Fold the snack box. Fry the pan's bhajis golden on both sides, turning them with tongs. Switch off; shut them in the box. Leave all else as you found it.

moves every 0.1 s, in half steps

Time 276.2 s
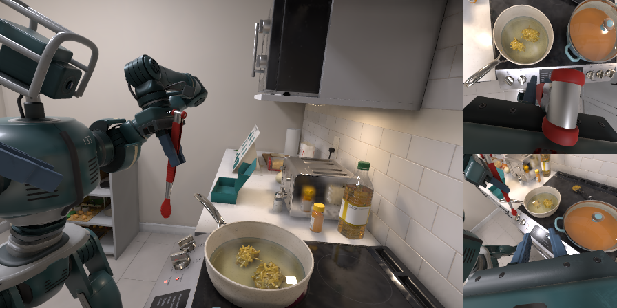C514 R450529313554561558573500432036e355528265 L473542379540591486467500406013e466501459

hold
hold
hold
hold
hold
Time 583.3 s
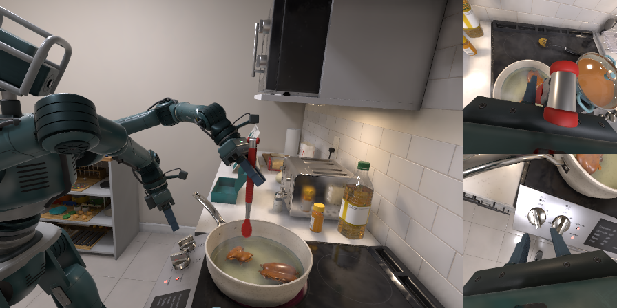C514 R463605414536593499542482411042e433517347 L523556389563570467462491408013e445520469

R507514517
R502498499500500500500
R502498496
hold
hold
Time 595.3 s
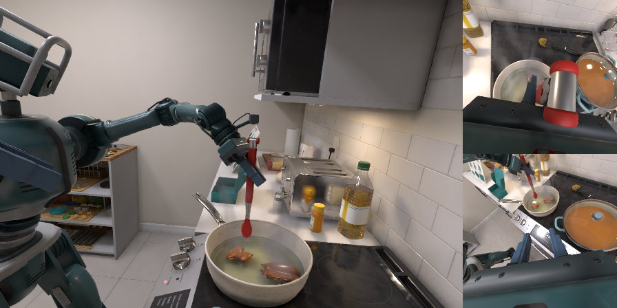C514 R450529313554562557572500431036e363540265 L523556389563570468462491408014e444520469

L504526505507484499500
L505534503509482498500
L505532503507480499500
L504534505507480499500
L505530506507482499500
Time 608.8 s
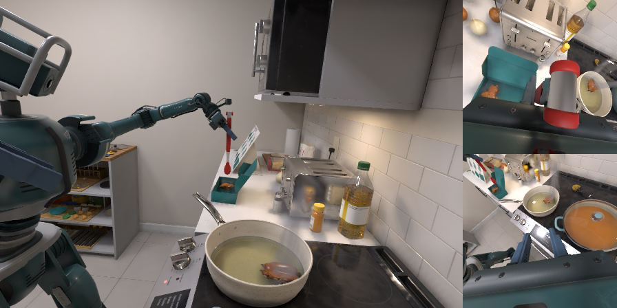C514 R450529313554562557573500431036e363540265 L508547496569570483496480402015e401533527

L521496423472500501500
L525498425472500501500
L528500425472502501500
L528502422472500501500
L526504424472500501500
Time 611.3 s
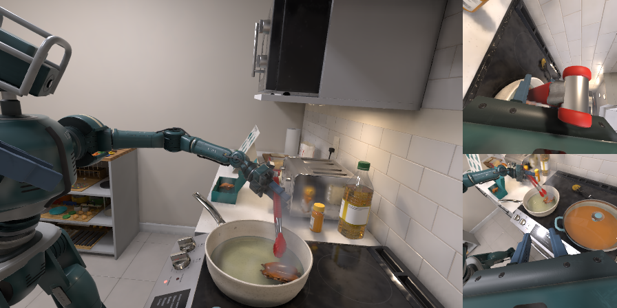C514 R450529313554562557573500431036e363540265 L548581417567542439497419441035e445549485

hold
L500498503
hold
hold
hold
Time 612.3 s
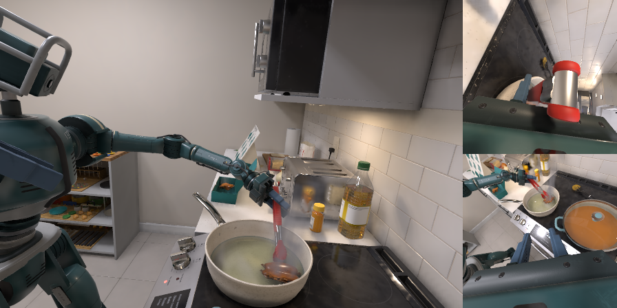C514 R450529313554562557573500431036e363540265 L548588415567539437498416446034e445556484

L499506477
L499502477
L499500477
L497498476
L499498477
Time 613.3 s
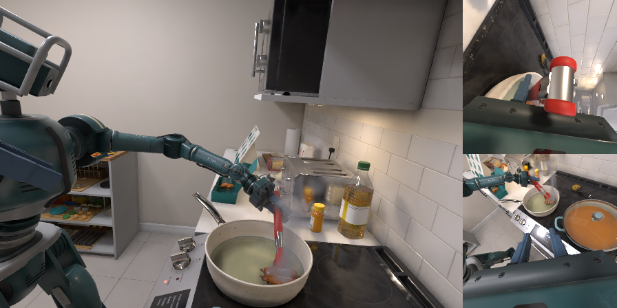C514 R450529313554562557573500431036e363540265 L548588408567539437498416445034e447554479

L499500490
L498500483
L499500477
L499498477
L500492482
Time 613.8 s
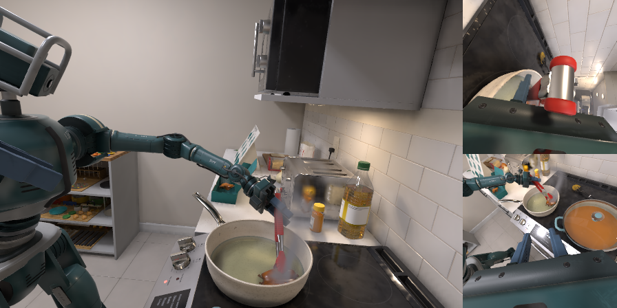C514 R450529313554562557573500431036e363540265 L548588403567539437498416445034e448553477

L501486489500500500490
L502484496500500500490
L499486498500500500490
L499488498499500498490
hold
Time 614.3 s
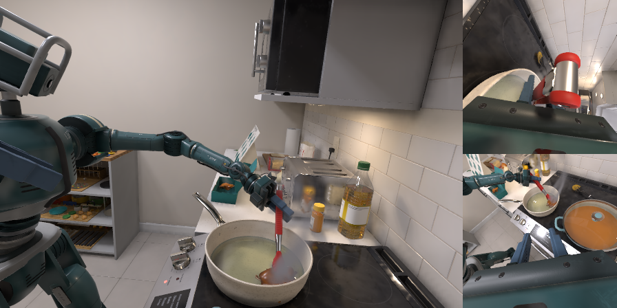C514 R450529313554562557573500431036e363540265 L548585402567539437497416445022e448551476

hold
hold
L500500500498500501493
L500500500498500501504
L498496501
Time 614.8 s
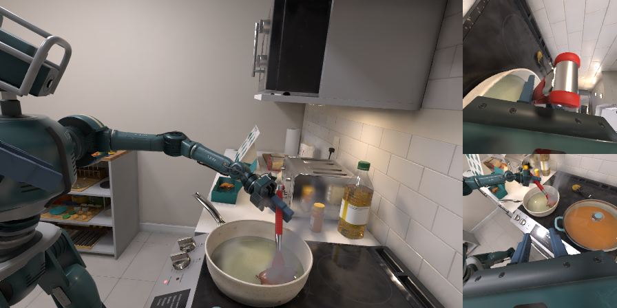C514 R450529313554562557573500431036e363540265 L548585402567539437498416446022e448551476

L497488505
L498480510
L496480511
L492472512503498500500
L485456516507496499500
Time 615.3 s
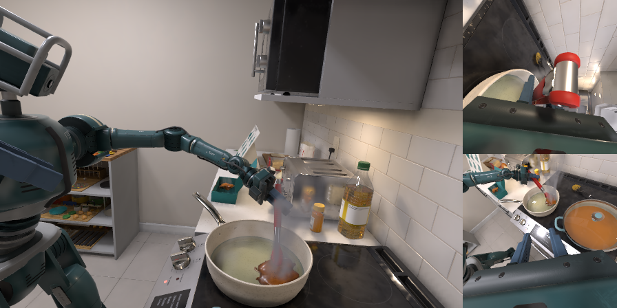C514 R450529313554562557573500431036e363540265 L546580404568540438498417444022e447546479

L482444521510496499500
L479442524511494501500
L477446523513494502500
L480444523511494501500
L483452520511496501500
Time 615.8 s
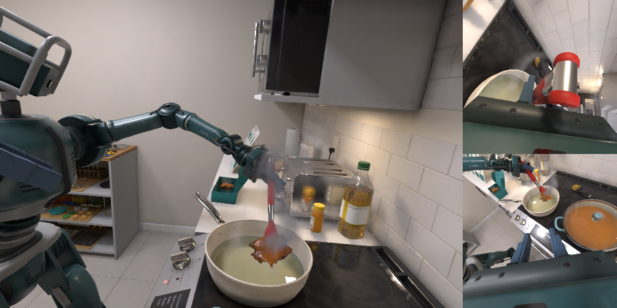C514 R450529313554562557573500431036e363540265 L541565411571546446501424436021e442524482

L488464513508496501500
L492480507
hold
hold
hold
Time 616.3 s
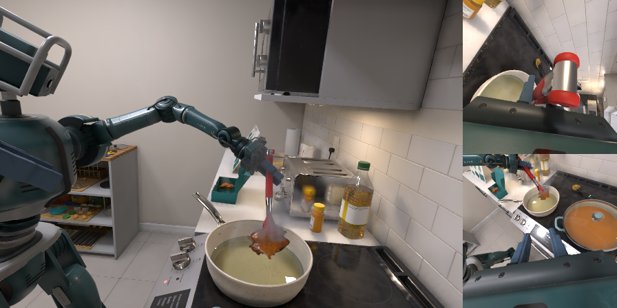C514 R450529313554562557573500431036e363540265 L540562412571548449502426433021e440518482

hold
L483468523502496496500
L467438547506492492500e452428524
L455426561508490491500e441432539
L453444565508490493500e445462553
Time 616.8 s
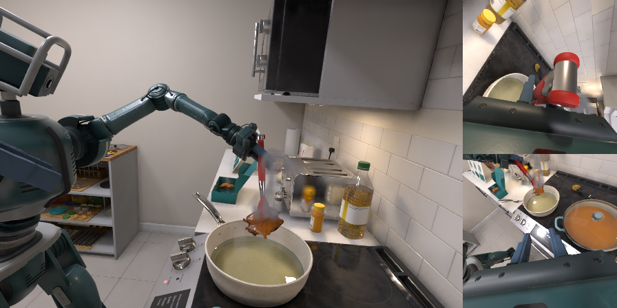C514 R449529313554562557573500431036e363540265 L533550422577546455502428430021e432507486

L458464571506492498500e453494571
L461480577504492499500e458518582
L459490578504494499500e460536585
L459496578506494500500e459546581
L461498580504494502500e457552575
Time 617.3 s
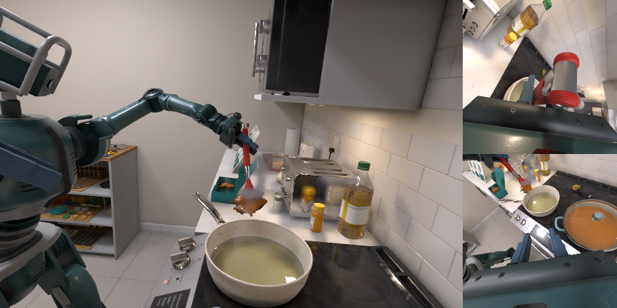C514 R450529313554562557573500431036e363540265 L522546442580547462506432427021e420511506

L461498580504494502500e456556571
L461498580503494500500e455558564
L461500580504494502500e452552555
L458502579504492502500e447540546
L457500578504490502500
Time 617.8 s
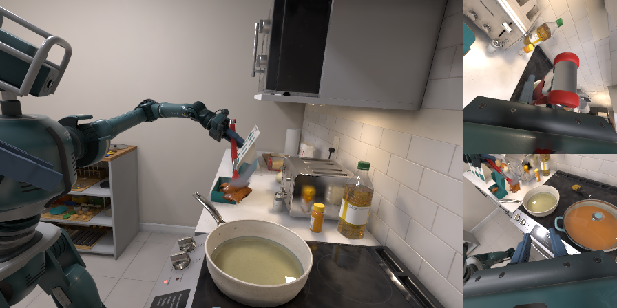C514 R450529313554562557573500431036e363540265 L512546462582549469511435425021e408524522

L449504579504480502500
L444506581504472502500
L439508580501470502500
L441508578501468502500
L441508575503468503500
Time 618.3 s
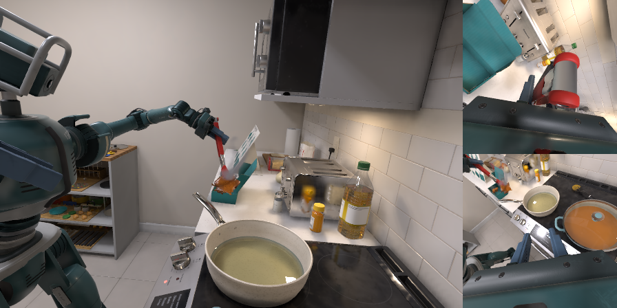C514 R450529313554562557573500431036e363540265 L497547483586551492530438428021e392537531

L441510575503468503500
L441510575503468503500
L443510574504466502500
L451512572504466502500
L458516571501466502500
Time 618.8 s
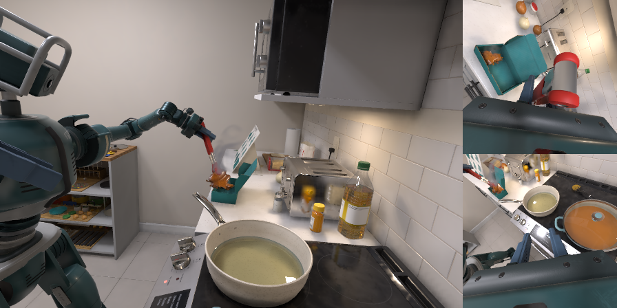C514 R449529313554562557573500431036e363540265 L483550502584552519551441437021e382550533

L466522567500466500500
L472526562497466497500e480534499
L482528558496468495500
L488528556496468495500
L489532555497468497500
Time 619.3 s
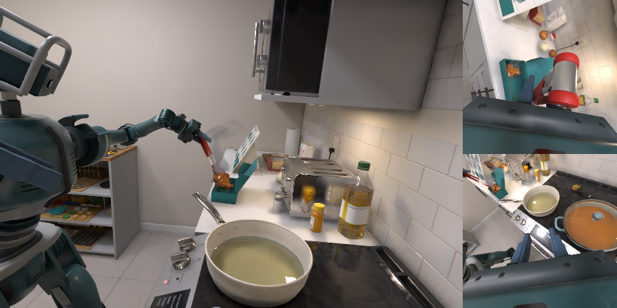C514 R450529313554562557573500431036e363540265 L477557518576550541565438456021e377557533

L491530550496468495500
L493524538497474497500
L497514524499484498500
L499506511499492498500
hold
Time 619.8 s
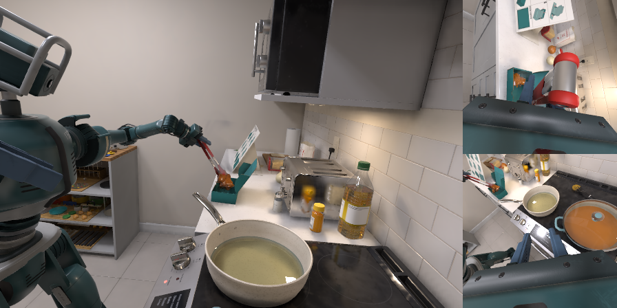C514 R450529313554562557573500431036e363540265 L476562525569549553570436469021e376557533

hold
hold
hold
hold
L500500497
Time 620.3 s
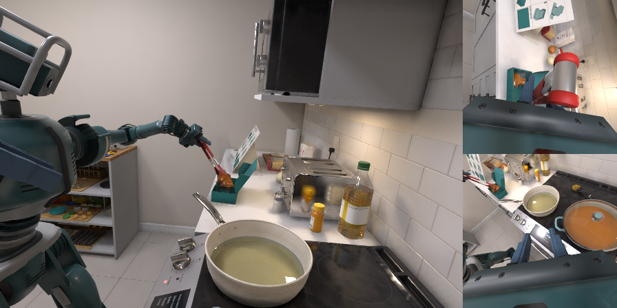C514 R450529313554562557573500431036e363540265 L476562525569549553570436468021e376557533

hold
hold
hold
L505516503498500494500
L511534506495500491500e484504500
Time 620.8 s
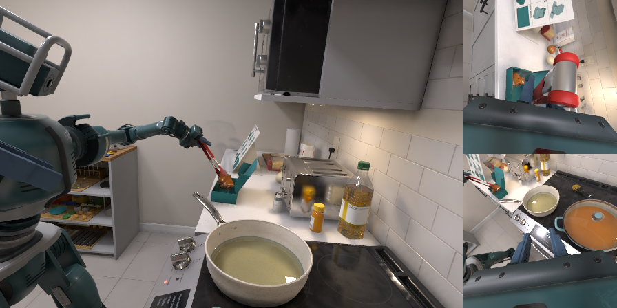C514 R450529313554562557573500431036e363540265 L477564525570548552568434469021e376557533

L507548508495500491500e480506499
L500550503496500490500e473508500
L494550502495500488500e473510497
L493550504495500488500e473508497
L491542505495500491500
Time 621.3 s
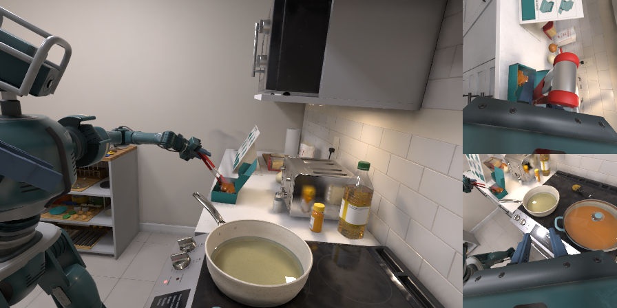C514 R450529313554562557573500431036e363540265 L476577527575543551562426472021e369559533

L490534504495500491500
L490524504495500491500
L490516506496500493500e476532491
L492514507496500495500e480576480
L499510498496502495500e489586475
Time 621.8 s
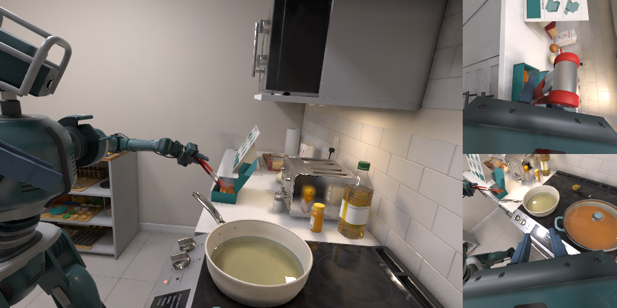C514 R449529313554562557573500431036e363540265 L474583528577541549557422475022e363568531

L502506493e498552483
hold
hold
hold
hold
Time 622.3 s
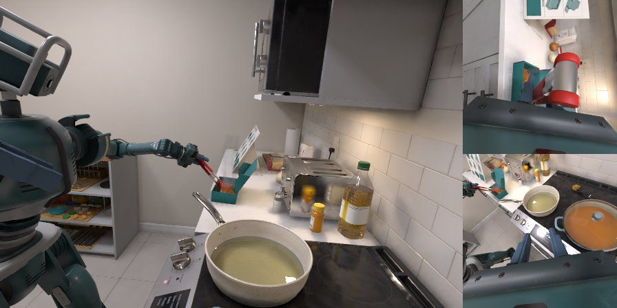C514 R450529313554562557573500431036e363540265 L474583527578541548557421475022e363574528

L494502502501500502490
L493504504503500503510
L498498501504500505508e504480507
L507490496505498506500e519464515
L513486494504498507500e530458516
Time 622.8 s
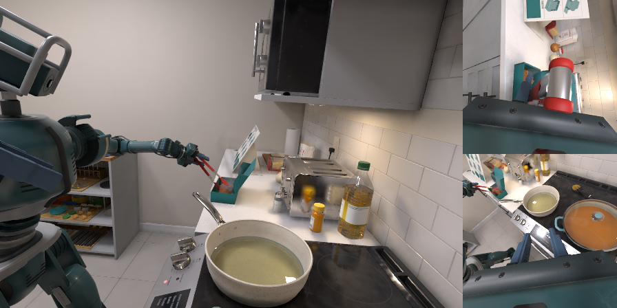C514 R450529313554562557573500431036e363540265 L475583527576542550560425473031e364570530

L516486494504500510500e532456515
L517486493506502516500e539448514
L519484491510502521500e544438514
L522486492511502522500e549440510
L523486490511502522500e552448505
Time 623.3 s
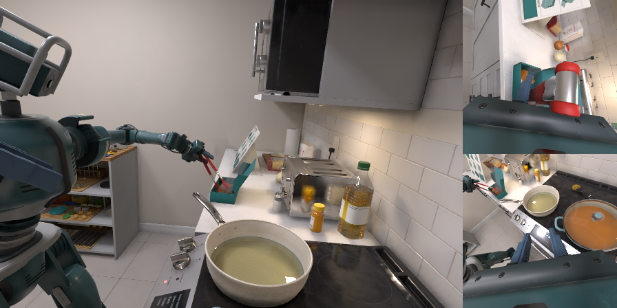C514 R450529313554562557573500431036e363540265 L480579525569550552571438467031e375556533

L516476494509504519500e538462501
L509466498506504516500
L504464502506504513500
L507460502506506510500
L516450500506510510500
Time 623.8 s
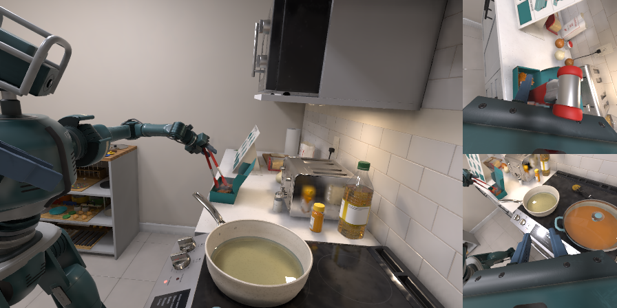C514 R450529313554562557573500431036e362540265 L482570525564556553577450460031e382550533

L521438497508514512500
L526434496508516512500
L524438497506516510500
L517460498
L506484500501504502500
